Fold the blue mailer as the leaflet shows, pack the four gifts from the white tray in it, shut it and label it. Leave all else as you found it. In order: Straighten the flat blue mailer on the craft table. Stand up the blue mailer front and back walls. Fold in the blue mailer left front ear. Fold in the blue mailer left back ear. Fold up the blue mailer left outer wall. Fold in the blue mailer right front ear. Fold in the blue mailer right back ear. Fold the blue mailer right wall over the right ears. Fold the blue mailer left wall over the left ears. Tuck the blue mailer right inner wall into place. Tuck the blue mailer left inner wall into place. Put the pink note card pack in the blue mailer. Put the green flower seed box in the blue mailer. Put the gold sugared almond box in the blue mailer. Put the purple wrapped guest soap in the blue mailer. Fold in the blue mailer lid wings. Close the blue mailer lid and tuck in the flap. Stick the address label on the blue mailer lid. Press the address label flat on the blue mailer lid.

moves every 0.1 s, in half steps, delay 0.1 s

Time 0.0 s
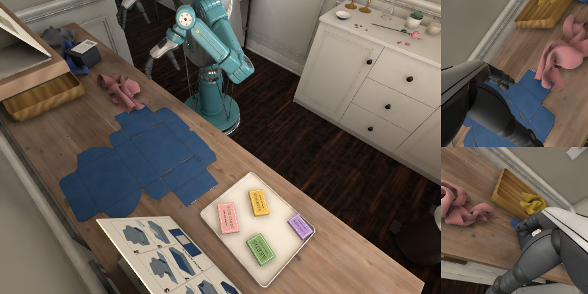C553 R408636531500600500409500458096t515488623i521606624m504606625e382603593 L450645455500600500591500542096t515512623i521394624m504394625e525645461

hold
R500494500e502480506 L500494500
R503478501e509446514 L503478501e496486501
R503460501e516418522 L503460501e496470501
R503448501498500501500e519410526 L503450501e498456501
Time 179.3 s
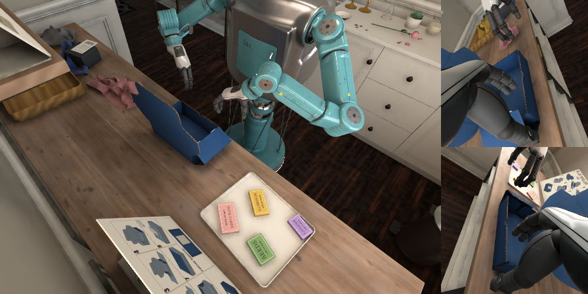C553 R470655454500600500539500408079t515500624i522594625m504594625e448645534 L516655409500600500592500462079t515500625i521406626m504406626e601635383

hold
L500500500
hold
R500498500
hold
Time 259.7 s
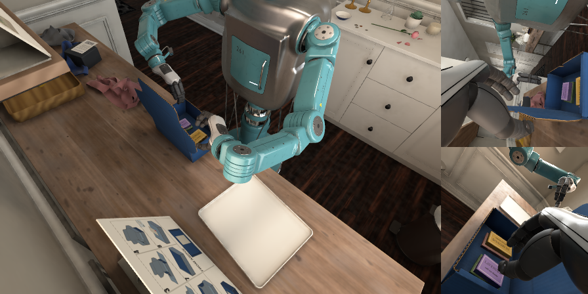C553 R464661436521594474558466426026t516526624i521567625m504566625e434626538 L491636366441572536494540409049t515485624i521421625m504421625e566628368

R494534542t500503500i500495500m500495500
R499514515t500504500i500494500m500495500
Rt500504500i500494500m500494500
Rt500504500i500494500
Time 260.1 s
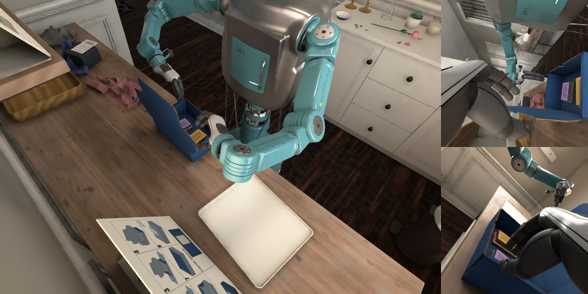C553 R463667443523593470557462427016t515529624i521560626m504560626e436627544 L491636366441572536494540409049t515485624i521421625m504421625e566628368

Rt500504500i500494500m500494500
Rt500505500i500494500m500494500
Rt500505500i500495500m500495500
Rt500505500
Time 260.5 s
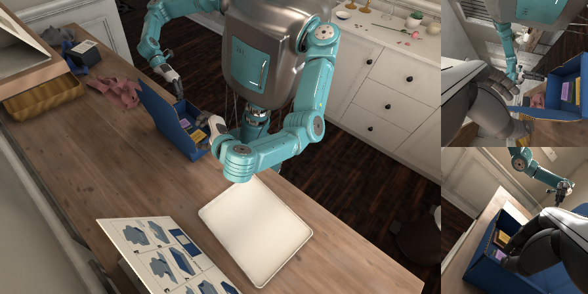C553 R463667443523593471557463427003t516535624i521553626m504553626e436627544 L491636366441572536494540409049t515485624i521421625m504421625e566628368

R500504500t500505500 L491510505
R499510498t500505500 L477528514
R499520498t500505500 L467542521
R499526498t500508497i500494497m500497498 L466546524
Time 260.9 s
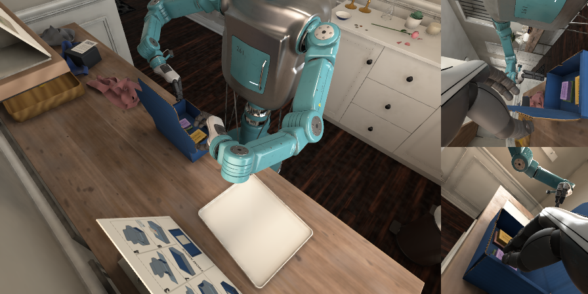C553 R463668442523593471557463427000t515540625i521551626m504551626e436628543 L488640368441572536494540409049t515485624i521421625m504421625e563630370

R502522499t501514495i499490496m500495498 L473536519
Rt502522490i498483492m500492496 L486520509
Rt504527486i497476488m501489494 L497504503503494495500t500498500i500502500e510500497
Rt503521490i497479491m501492496 L503498501505486484500t500494500i500504500m500502500
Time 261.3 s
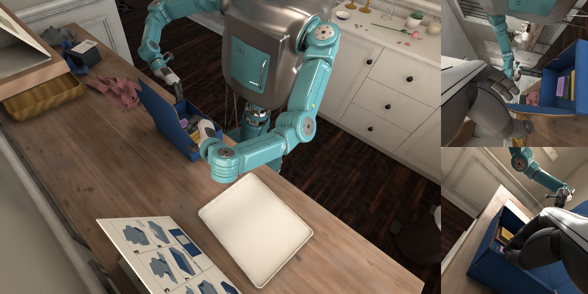C553 R463671443523593470557463427000t515545623i523550626m504548624e437629543 L483646371441572536494540409049t515485624i521421625m504421625e562632371

Rt502515493i496484493m501495498 L503494503507482477500t500499500i500501500m500501500
Rt502509496i497487494m501498499 L501494504508480472500t500493499i500505499m500503499
Rt502504499i498491497m500499500 L499494504510478472500t501489498i500508499m500505499
Rt502501500i499493498m501501501 L502496506510478474500t501485497i500510498m500506499
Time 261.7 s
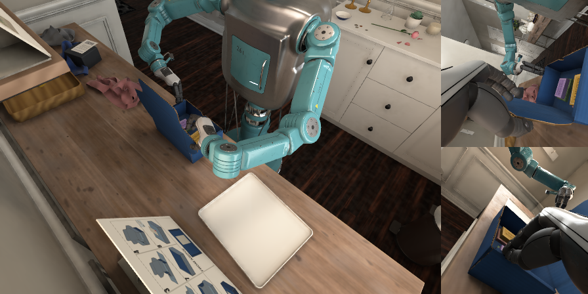C553 R463671442523593470557462427000t514546622i520552626m504546624e437629543 L484645372450580532514544411041t515480624i521426625m504423624e565632370

Ri501490497 L502496506511480475500t500504501i500498501m500501501
R500508500 L502496506513480475500t500509501i500494501m500499501
L501496508516480476500t500510502
L503498510517480476500t501507501m500499501
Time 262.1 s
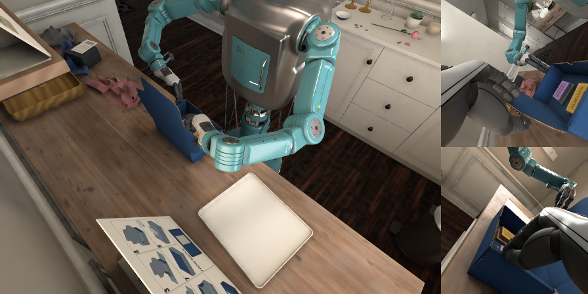C553 R463671442523593470557462427000t515546623i522552626m505546624e437629543 L485644373460586533536547419040t514481624i521426625m504425625e568633370

L502500508518478477500t502504501
L502500508519478479500t503502500
L501500510519478481500t504500500
L501500510520476483500t504499500
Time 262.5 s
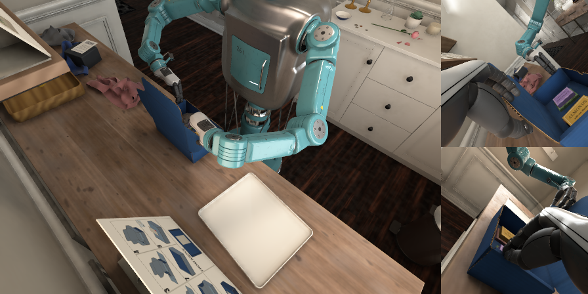C553 R463671442523593470557462427000t515546623i522552626m505546624e437629543 L486644375469587538555550433045t513485625i521425625m504424626e571634370

L501500508520476485500t505498500
L501500510522476484500
L501500508517480488500t505497500
L499500504508490493500t505497500m500500499
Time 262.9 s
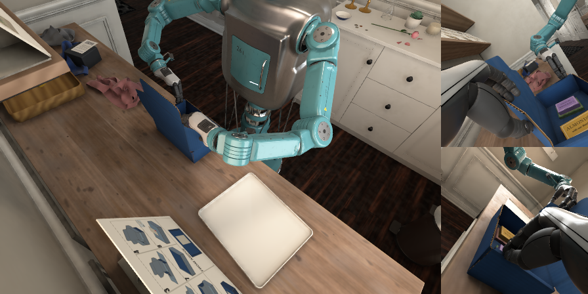C553 R463671442523593470557462427000t515545623i522552626m505546624e437629543 L486643377471584546570551451044t514484625i521425625m504424626e576637370

hold
Lt504497500
Lm499500500
L498500501502498499500t504499500i500498500m499498500
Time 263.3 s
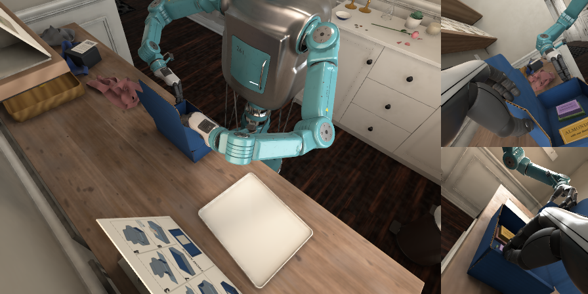C553 R463671442523593470557462427000t515545623i522552626m505546624e437629543 L486643378471584547572551453042t515483625i521425625m505425625e576637370

L499498504513490502500m499497500e517508501
L501496508526482502500t503501499i500497500m499496500
L501494508532478502500t503503499i500497500m500495500
L499494511533478504500t502503500i500498500
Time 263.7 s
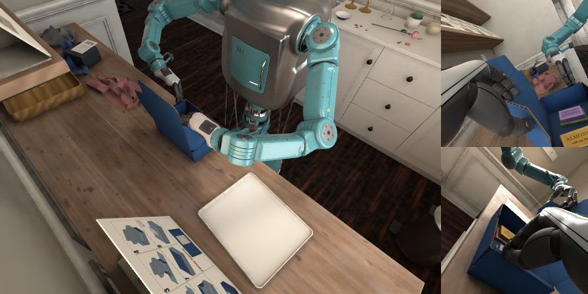C553 R463671442523593470557462427000t515545623i522552626m505546624e437629543 L486643379466577553575557466046t516483624i521422625m504422625e581641371

L499496509533478506500
L501500508533478506500t501500500i500501500m500501500
L501504508533476506500t500495500i500503500
L499504509532476509500t500489500i500506500m500503500
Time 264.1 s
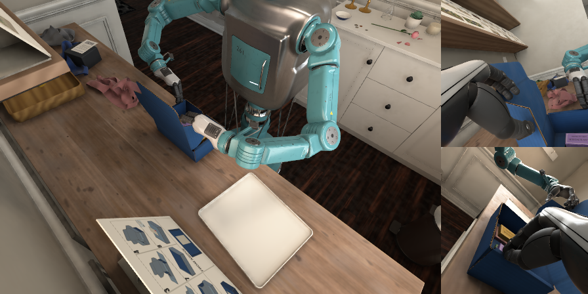C553 R463671442523593470557462427000t515545623i522552626m505546624e437629543 L485641381454562564576565493050t515486624i521421625m504420625e588648376

L499506509531478511500t501483498i500509499m500504499
L497506509528478514500t502482497i500510498m500506499
L497506509526476517500t501505500i500497500m500501500
L495504510526476517500m500500501
